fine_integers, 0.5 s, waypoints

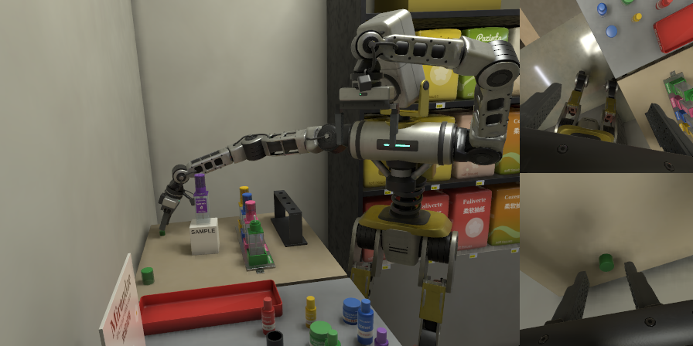R 298 -799 864, 20 -33 -92, 87 50 0, 46. L 404 -9 1237, 0 0 -100, 0 -100 0, 110. Base. Camera 1290 244 1395, -83 -51 -24, -51 86 -5
29839,-79930,86410,13922,24086,-2756,4650,40372,-931,123665,31410,4,-8,11000,0,0,0

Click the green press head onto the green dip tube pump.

30387,-80712,84434,13947,24030,-2830,4650,40367,-952,123662,31414,3,-8,11000,2,2,4
